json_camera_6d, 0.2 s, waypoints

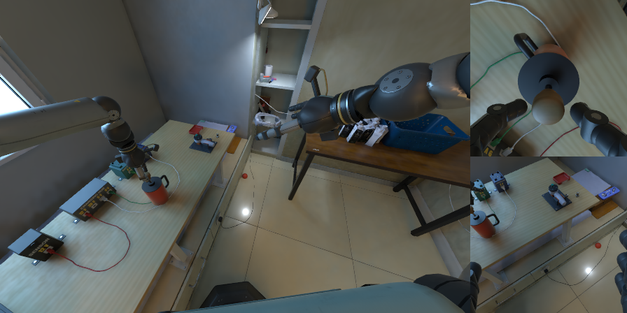R 123 -85 425, -51 2 86, 76 -47 46, 126, tips 0 -75 145, 23 74 147, 0 74 147, -23 74 147. L -388 76 679, 0 70 71, 45 64 -62, 40, tips 0 30 145, 23 -99 132, 0 -28 147, -23 -103 129. Base. Camera 741, 0 -70 -71
{"right": {"position": [0.123, -0.085, 0.425], "rotation": [-0.410, -0.885, -0.222, 0.759, -0.466, 0.455], "gripper": 0.126, "thumb": [0.000, -0.075, 0.145], "index": [0.023, 0.074, 0.147], "middle": [0.000, 0.074, 0.147], "ring": [-0.023, 0.074, 0.147]}, "left": {"position": [-0.388, 0.076, 0.679], "rotation": [0.895, -0.317, 0.314, 0.446, 0.641, -0.625], "gripper": 0.040, "thumb": [0.000, 0.030, 0.145], "index": [0.023, -0.099, 0.132], "middle": [0.000, -0.028, 0.147], "ring": [-0.023, -0.103, 0.129]}, "base": [0.000, 0.000, 0.000]}

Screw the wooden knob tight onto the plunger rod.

{"right": {"position": [0.123, -0.085, 0.425], "rotation": [-0.410, -0.884, -0.223, 0.759, -0.467, 0.454], "gripper": 0.126, "thumb": [0.000, -0.075, 0.145], "index": [0.023, 0.074, 0.147], "middle": [0.000, 0.074, 0.147], "ring": [-0.023, 0.074, 0.147]}, "left": {"position": [-0.388, 0.076, 0.680], "rotation": [0.851, -0.374, 0.368, 0.525, 0.613, -0.590], "gripper": 0.040, "thumb": [0.000, 0.030, 0.144], "index": [0.023, -0.103, 0.129], "middle": [0.000, -0.028, 0.146], "ring": [-0.023, -0.102, 0.130]}, "base": [0.000, 0.000, 0.000]}
